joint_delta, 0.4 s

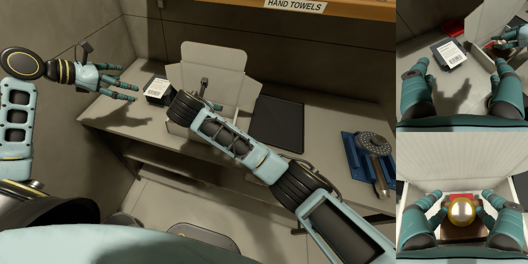R joints 52 -10 -67 85 1 -101 161, 520 106 82, 71 -7 -70, -9 -100 1, 69, tips 19 -42 131, 19 43 131, -19 34 132, -19 -35 131. L joints -3 47 35 117 87 -83 60, 473 369 179, 65 -50 -57, -61 -79 0, 112, tips 19 66 131, 19 -66 131, -19 -66 131, -19 66 131. Torso joints 594. Base. Head 16 54. Camera 123 23 505, 56 16 -81, 27 -96 0

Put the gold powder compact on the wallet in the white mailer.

R491503477480498526525501t500500500i500500500m500488498r500514498 B500500500
